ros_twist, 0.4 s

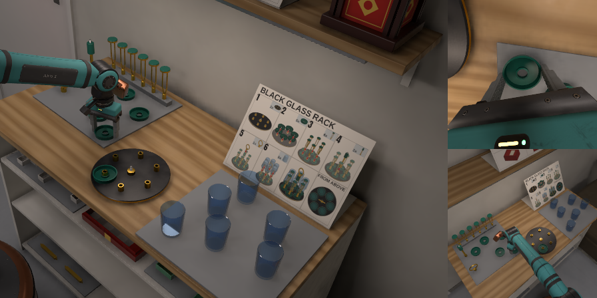R 613 -242 23, 0 0 -100, -11 99 0, 73. Base. Camera -449 -1083 1064, 73 27 -63, 43 -90 11

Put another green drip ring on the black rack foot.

twist: {linear: {x: -0.047, y: -0.048, z: 0.061}, angular: {x: 0.00, y: -0.02, z: 0.07}}
gripper: {position: 0.073}
cmd_vel: {linear: {x: 0.000, y: 0.000}, angular: {z: 0.000}}
